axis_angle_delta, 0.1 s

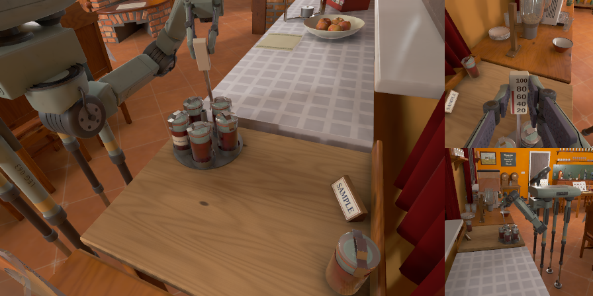R 541 133 326, 30 -80 -52, -94 -34 -1, 25. Base. Camera 802 -331 504, -34 67 -66, 91 40 -7

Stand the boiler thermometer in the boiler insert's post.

position: -2.6 3.1 0.1; rotation: -0.92 -0.30 0.26 9.5; gripper: 1.6
base: 0.0 0.0 0.0
